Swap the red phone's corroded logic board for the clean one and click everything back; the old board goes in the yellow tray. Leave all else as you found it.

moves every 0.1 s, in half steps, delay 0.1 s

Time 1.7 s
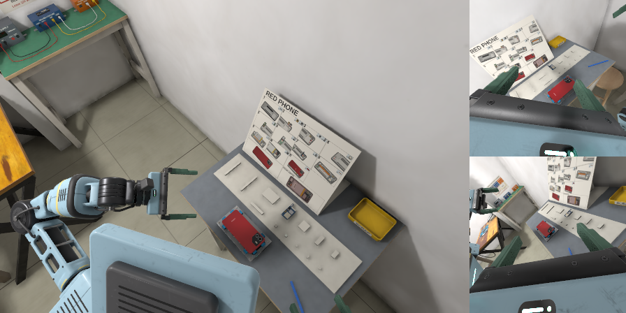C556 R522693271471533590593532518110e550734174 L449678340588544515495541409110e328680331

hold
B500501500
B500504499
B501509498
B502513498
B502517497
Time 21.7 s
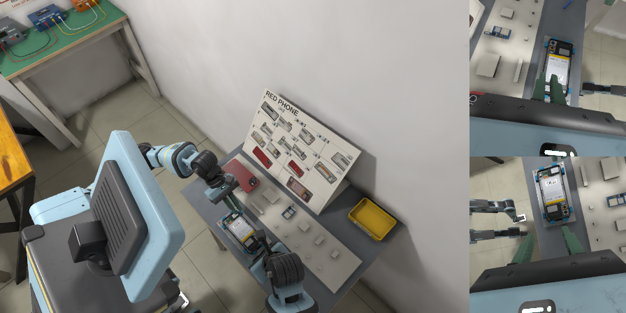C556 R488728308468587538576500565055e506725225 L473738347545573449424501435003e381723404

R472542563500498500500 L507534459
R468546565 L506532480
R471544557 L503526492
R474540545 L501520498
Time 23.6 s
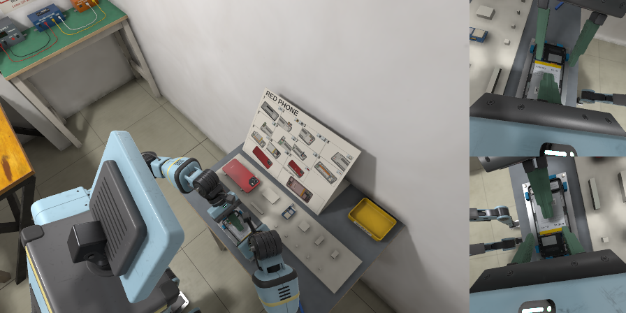C556 R478747327467587537575500566055e503735240 L475748337548569446424501434000e382731400

R502514501
R502510501
hold
hold
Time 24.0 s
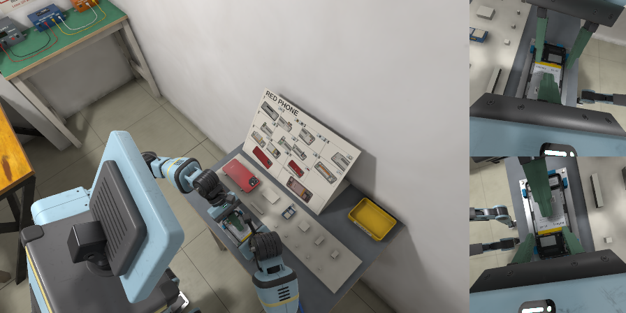C556 R478749327468587538576500566055e502736239 L475748337548569446424502434000e382731400

R502504501500500500488
hold
hold
R503504502501500498500
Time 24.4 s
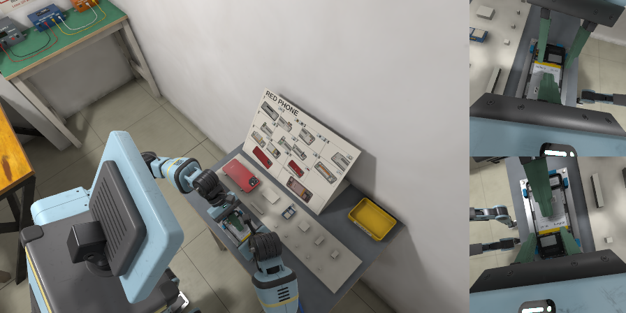C556 R478749327468587538575500566047e502736239 L475748337548569446424502434000e382731400

R503502502503500495500
R503502502506500494500
R503502502505500496505
hold
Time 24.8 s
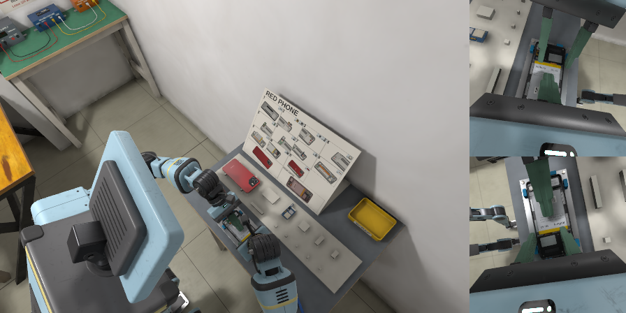C556 R478749327470586540575496566047e502736238 L475748337548569446424502434000e382731400

hold
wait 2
R503504502496500502510
R503504502494500506507
R502494501494500506500
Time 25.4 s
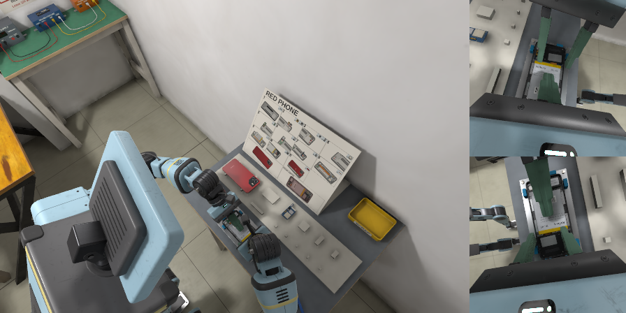C556 R478749327469587539575498566056e502736238 L475748337548569446424502434000e382731400

R502482501498504503500
R504482505500524500500
R508488505501548498460
R513492506501558498460
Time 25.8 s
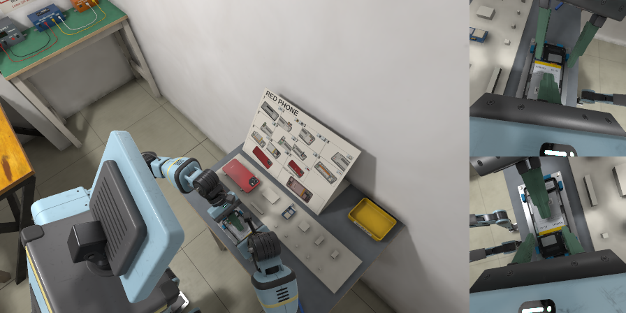C556 R479746328472587541583500556047e503735239 L475748337548569446424501434000e382731400

R515494507500560500460
R515496507500560500500
R513496506500560500500
R513498506500558500500
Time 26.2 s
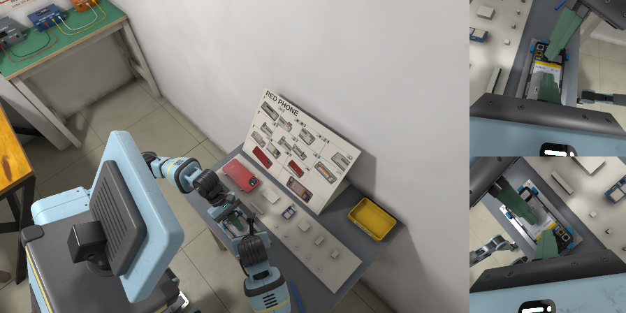C556 R481745329493587549599500514000e502736238 L475748337548569446424501434000e382731400

R513498506501558498500
R515498507501560498500
R515500507500560500500e507484530
R514502504500560500500e519456526
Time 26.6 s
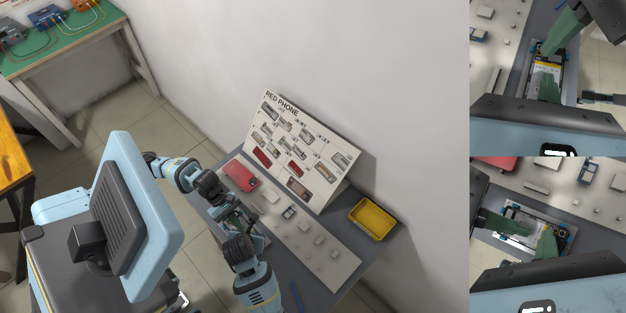C556 R484744330518587546594500465000e502736245 L475748337548569446424501434000e382731400

R515502502501560498500e522446526
R513504501501560498500e517446532
R511504502502556501500e514450535
R508504503502534501500e507470523
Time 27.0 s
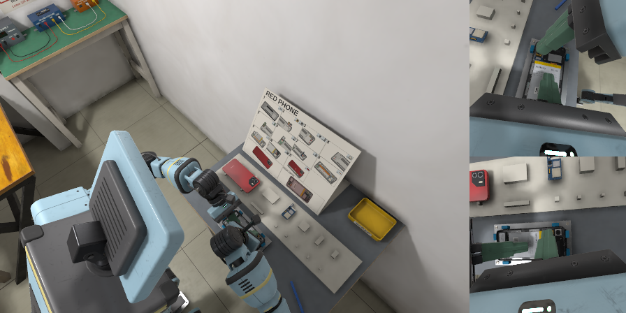C556 R486745330535586536573499432000e505727250 L475748337548569446424502434000e382731400

R504502500500512500500e502490508
hold
hold
R500512500e502498497
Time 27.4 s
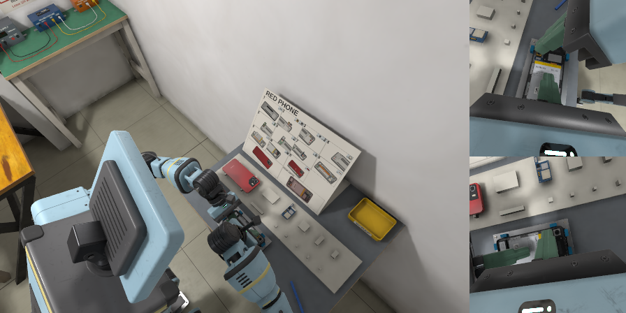C556 R487745330538586533565500424000e506723253 L475748337548569446424502434000e382731400

R500522500499498502500e503496492
R500520500e504492490
R502512501e504490493
R502510501e505488496
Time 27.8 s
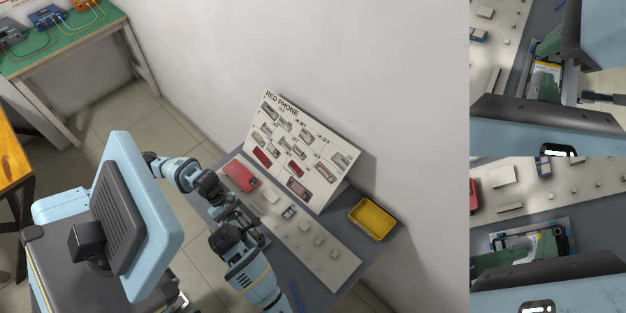C556 R487748330538587533566500425000e507722251 L475748337548569446424502434000e382731400

R502508501e505488496
Re504490498
hold
hold
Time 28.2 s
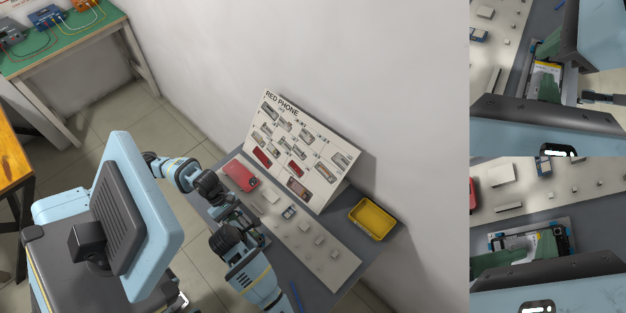C556 R487749330537587533566500425000e508719251 L475748337548569446424502434000e382731400

hold
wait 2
R503504499
hold
hold
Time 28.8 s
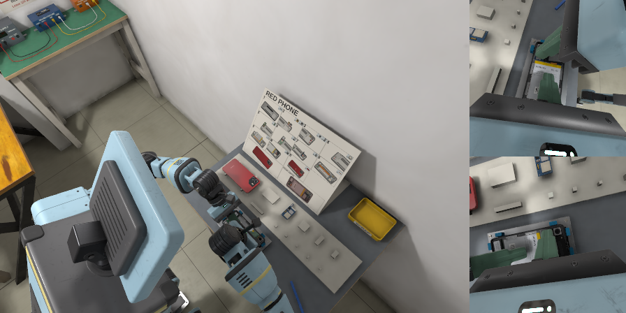C556 R487749330537587533566500425000e508719251 L475748337548569446424501434000e382731400

R502504501
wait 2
R500506500
R499506497
R496506495
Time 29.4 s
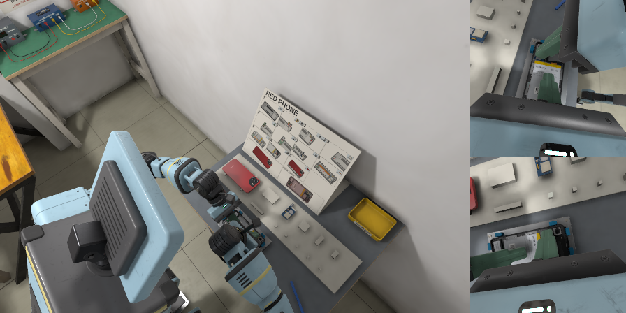C556 R486749330538587533566500425000e508719251 L475748337548569446424501434000e382731400

R494504494
R493502493
R491502492e501494498
R491502492e504486498
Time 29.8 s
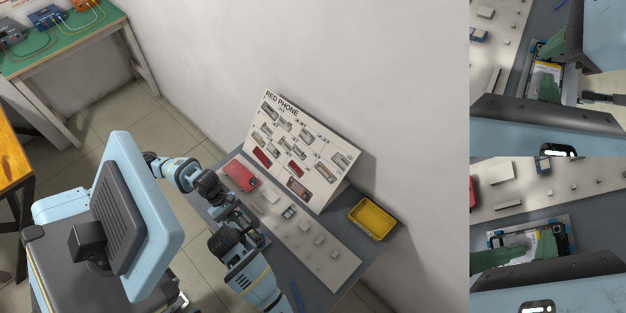C556 R486750329538586533566500425000e508720250 L475748337548569446424501434000e382731400

R489504491e506482499
R488504490e503488499
Re500496500
hold
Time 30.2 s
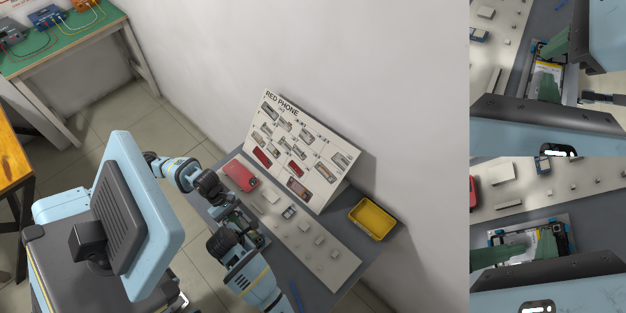C556 R485749328538586534566500425000e509717250 L475748337548569446424501434000e382731400

hold
hold
hold
R499498497
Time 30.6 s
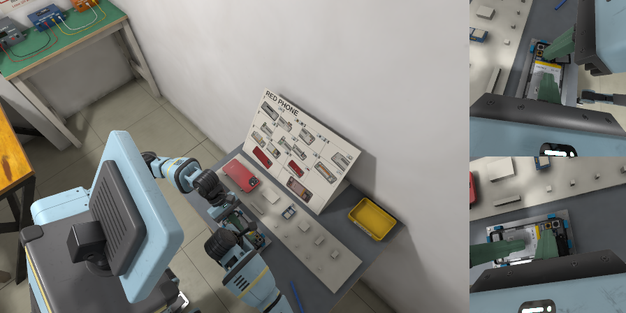C556 R484749328538587533566500425000e509716250 L475748337548569446424502434000e382731400

R496490491499500502540
R488486481500500500540e507478493
R480488471500500500540e509468489
R477496469500500500540e506478490
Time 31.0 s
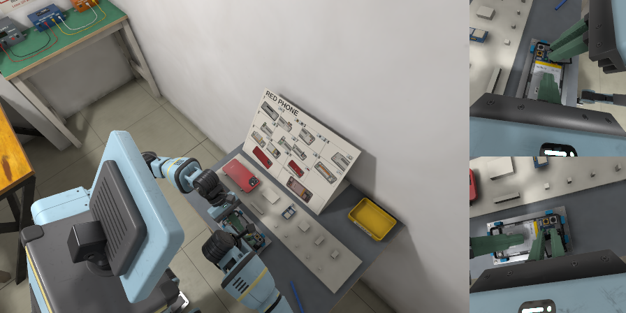C556 R481747324538587533566500425021e509714249 L475748337548569446424501434000e382731400

R479500473500502500536e505484492
R487502483e503488495
hold
hold
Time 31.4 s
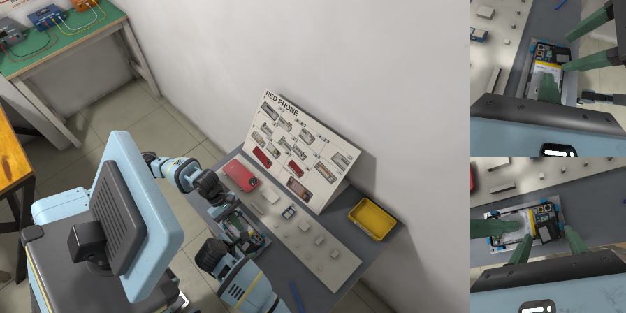C556 R478747319538587533566500425064e510710247 L475748337548569446424501434000e382731400

hold
R503504502499488502490
R503508502499478502500
R503510499500478500500
R503510499502480501500
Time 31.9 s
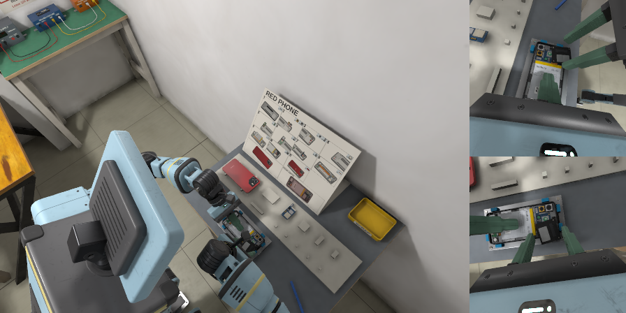C556 R478747319535587535571500430054e511710244 L475748337548569446424501434000e382731400

R503510499
R503508499500496500500
R502506501
hold
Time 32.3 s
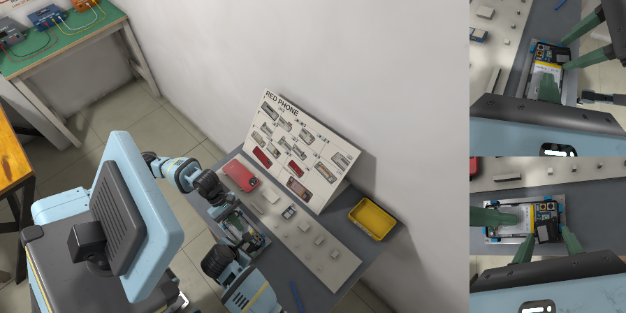C556 R478749319531587539578500437054e511711240 L475748337548569446424502434000e382731400

hold
hold
R502502501500500500486
hold
hold
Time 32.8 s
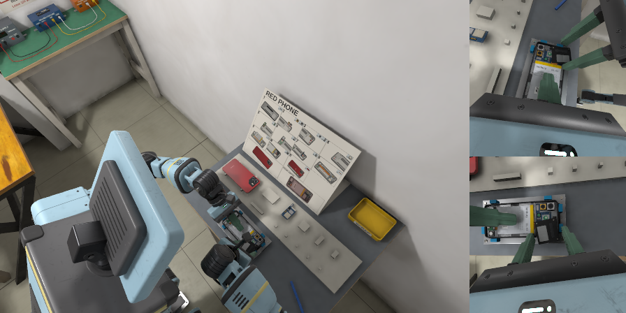C556 R478749319531587539578500437048e511711240 L475748337548569446424501434000e382731400

R502500501
hold
R502500501500500500497
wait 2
R502490501
R505476503
